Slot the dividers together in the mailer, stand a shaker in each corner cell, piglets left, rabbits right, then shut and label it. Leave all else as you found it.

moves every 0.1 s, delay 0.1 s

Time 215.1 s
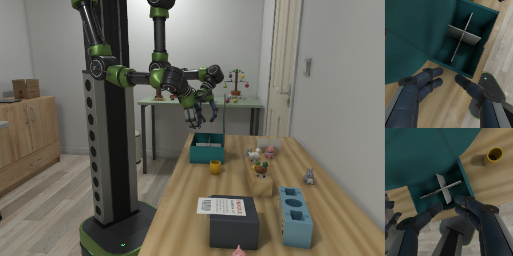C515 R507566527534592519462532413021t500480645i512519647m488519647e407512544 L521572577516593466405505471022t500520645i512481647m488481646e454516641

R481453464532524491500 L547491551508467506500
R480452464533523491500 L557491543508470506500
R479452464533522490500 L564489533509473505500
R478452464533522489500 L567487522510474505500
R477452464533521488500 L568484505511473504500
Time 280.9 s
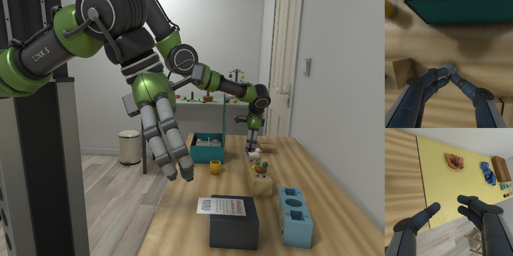C515 R502537332538575446482449416031t500475646i512524646m488524647e401511379 L564594526488599492515509598005t500512646i512490647m488490647e492502489

Lm500504498
hold
Li500506497
hold
R499499500497496500500 L499494500
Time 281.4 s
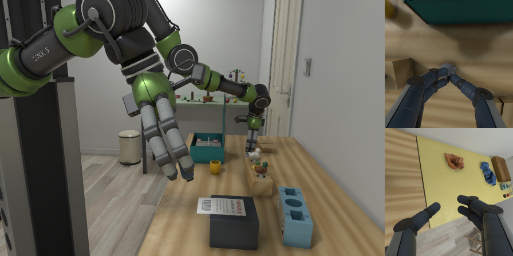C515 R502537332538575446482449416031t500475646i512524646m488524647e401511379 L564593526489599492515509598002t500509645i512490647m488490647e492502489

R501499500493490499500 L498483500
R502499500487481499500 L499469499
R503499500482474499500 L500457498t500493497i500506498m500505498
R503498501479469499500 L504453490499497498500
R503498501477466500500 L510456480498493495500t500492496i500507497m500506497
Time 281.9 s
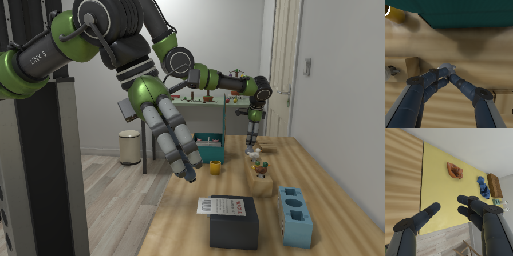C515 R504537332551566445500436423031t500475646i512524646m488524647e399511380 L564584526489599492515509598001t500509645i512491647m488491647e488505488

R504497501476466500500 L519465465497487492500
R504497501476466501500 L526476451496482490500
R504497500476466501500 L529484439495478490500
R504497500475466502500 L527489433494476491500
R503497500475467502500 L523491430494475493500
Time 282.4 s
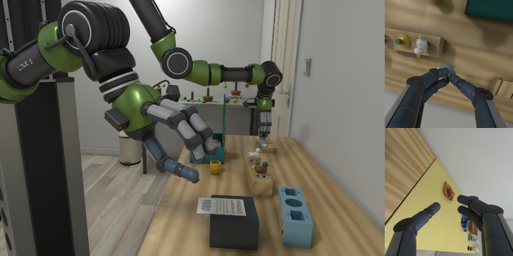C515 R507535333576549458531415457031t500475646i512524646m488524647e393513382 L574572508503599487494513599000t500509645i512491646m488491646e488505483

R503496501475467503500 L518492428494475495500
R503495502475467503500 L513492427494475498500
R503496502474467504500 L509494425493475500500
R504496502474467504500 L507494425493475502500
R504495501474468504500 L504496425493475502500
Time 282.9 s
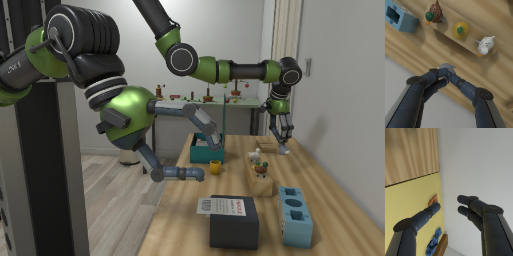C515 R509534334589541482543410510031t500475646i512524646m488524647e391514382 L582569477514597482460522589000t500509645i512491646m488491646e494502474

R504494501474468504500 L502496425493473502500
R503494501474469505500 L499498425492471501500
R503494501473469505500 L497498425491467500500
R503494502472469505500 L493498426490464499500
R503494502472469505500 L487498429490461500500
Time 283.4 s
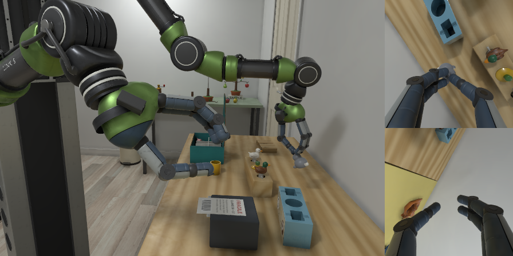C515 R512532335589545507532427560031t500475646i512524646m488524647e392513380 L583568445521595479427530562000t500509645i512491646m488491646e500498464

R503494502472470506500 L480498432490460501500
R503494502472470506500 L470498436491460502500
R503493502472470506500 L460498440492462504500
R503494503471470506500 L451497445494466505500
R504493503471471506500 L443496450495471505500
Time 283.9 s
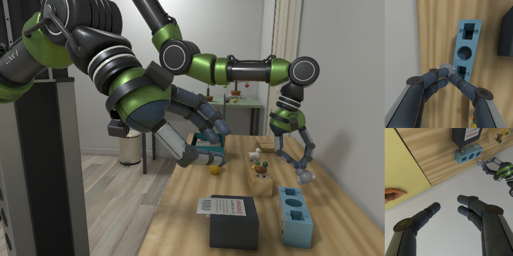C515 R513530336577559524502461592031t500475646i512524646m488524647e396512378 L573568417530594483406532509000t500509645i512491646m488491646e493501456

R504493503470472506500 L438495455497477504500
R504493503470472506500 L434495460498482504500
R504494503470472506500 L433495463498485503500
R505494503469473506500 L431495465498488502500
R505495504469473506500 L431494467498489502500
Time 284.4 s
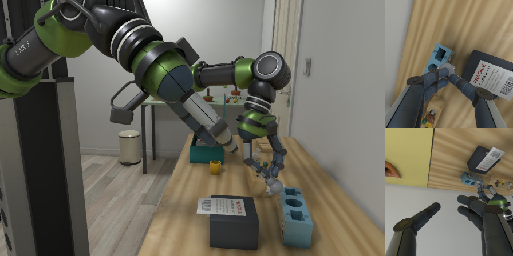C515 R515528337561576523464501593031t500475646i512524646m488524647e400511377 L547566398530595489406527479000t500509645i512491646m488491646e476509455

R505495504469474506500 L431494468498490502500
R504495504471476506500 L431493469497490503500
R503495503476480505500 L431494469497490505500
R502496502483486503500 L431493469497491506500
R501498501 L431494469497491507500
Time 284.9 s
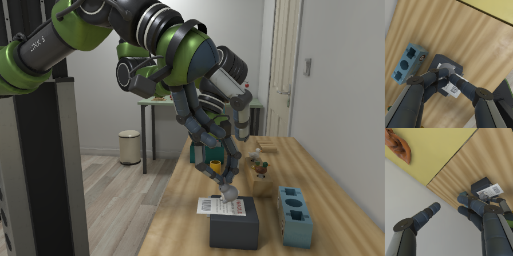C515 R517526338549587508434531568031t500475646i512524646m488524647e402510378 L519564384528596491409523464000t500509645i512491646m488491646e460514458

R500499501496497500500 L432494471498492508500
L434494473498492509500
L442494477499494508500
L455495483499496507500
L471497489
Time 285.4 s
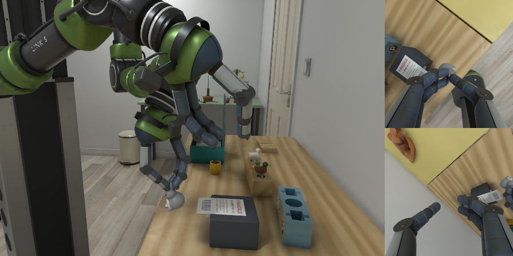C515 R517526338548588505430534563031t500475646i512524646m488524647e403510378 L491562372518598491412512453000t500509645i512491646m488491646e453515460

L485498495500499503500
hold
L498499500
hold
hold
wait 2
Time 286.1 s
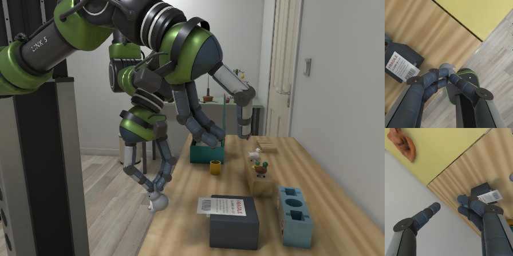C515 R517526338548588506431534563031t500475646i512524646m488524647e403510378 L486561370515599491413509452000t500509645i512491646m488491646e453515459

R499499501 L500500501
hold
L500500501
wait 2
R499499501 B499502501
B496507503
B492514506
B487522509
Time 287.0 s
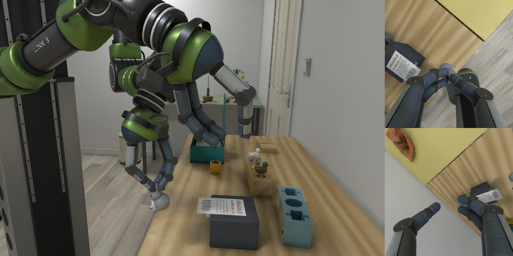C515 R518526340548588506430534563031t500475646i512524646m488524647e403510380 L487562372515599492413509452000t500509645i512491646m488491646e453515461

R501498506 B482530511
B478537514
B475542517
B472547520
B469552521
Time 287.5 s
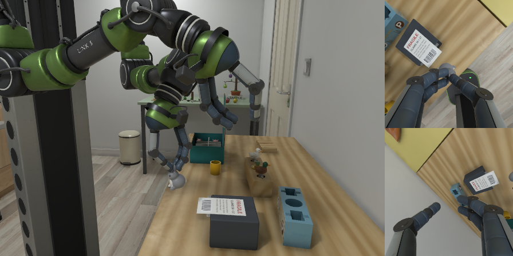C515 R527526369547588508427534559031t500475646i512524646m488524647e409510399 L494561399515599492415509447000t500509645i512491646m488491646e455515483

B467556522
L500499502 B465558524
B464560525
B463561525
B463561525
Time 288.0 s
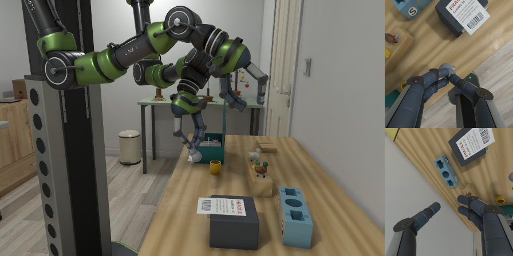C515 R540526416547588512422534553031t500475646i512524646m488524647e419510435 L504561443516599494420509440000t500509645i512491646m488491646e458515522

B463560525
B464559524
B466556522
B469552521
B472547520
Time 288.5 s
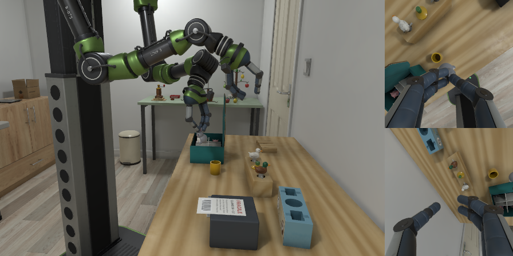C515 R547526465545588516418534546031t500475646i512524646m488524647e426510474 L510561489516599495426509434000t500509645i512491646m488491646e457515564

B475542517
B479536514
B483529512
B487522510
B491515506
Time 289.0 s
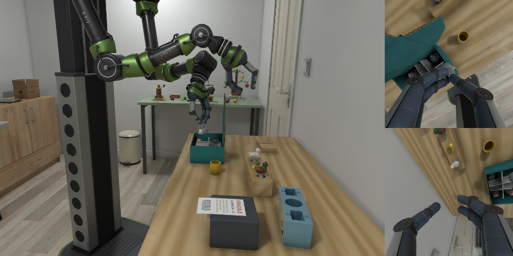C515 R550526496544588519415534541031t500475646i512524646m488524647e429510500 L511561518517599496430509429000t500509645i512491646m488491646e454515592

B496508503
hold
hold
hold
hold
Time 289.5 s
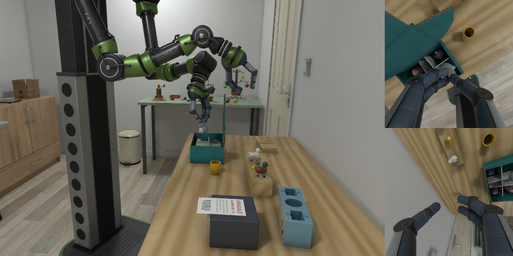C515 R551526500544588519415534540031t500475646i512524646m488524647e429510505 L512562521517599496430509429000t500509645i512491646m488491646e453515597

hold
hold
hold
hold
hold
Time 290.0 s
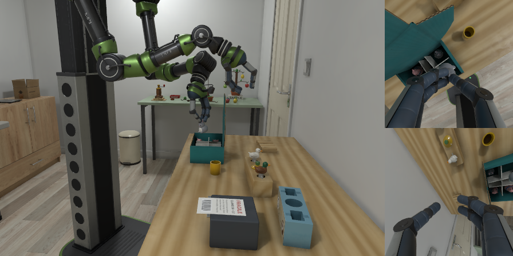C515 R550526501544588519415534540031t500475646i512524646m488524647e429510505 L511561522517599496430509429000t500509645i512491646m488491646e453515597

hold
hold
hold
L498508506501498501500
L497517511502496501500
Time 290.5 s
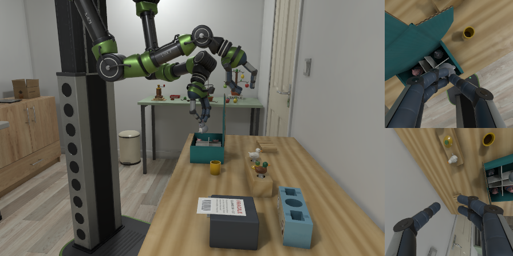C515 R551526500544588519415534540031t500475646i512524646m488524647e429510505 L511561522517599496430509429000t500509645i512491646m488491646e453515597

L496529515503495502500
L496536516503497502500
L497539511502502503500
L498538504501507502500
L499537500500507501500
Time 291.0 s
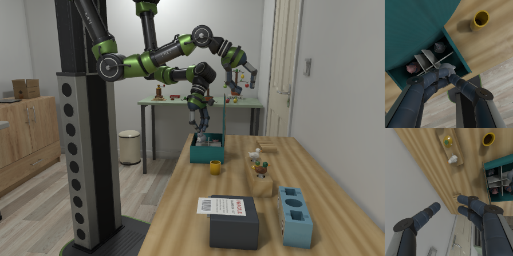C515 R551526500544588519415534540031t500475646i512524646m488524647e429510505 L510575527513599500432509427000t500509645i512491646m488491646e451515599

L499537499
L499533500
L499527500t500494497i500505498m500504498
L499521501t500498499i500502499m500501499
L499516501t500501500i500499500m500499500
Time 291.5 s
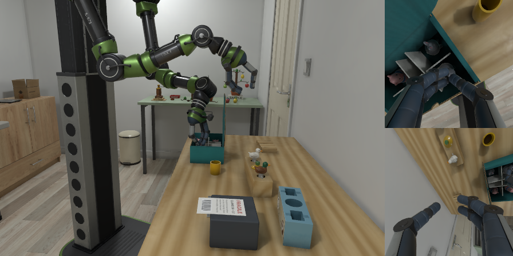C515 R551526500544588519415534540031t500475646i512524646m488524647e429510505 L510589527513599500428509431001t500509645i512491646m488491646e454515597

L499510501500500500500t500502500i500498500m500498500
L499505500t500503500i500497500m500497500
Lt500504500i500496500m500496500
Lm500498500
Lt500503500m500498500
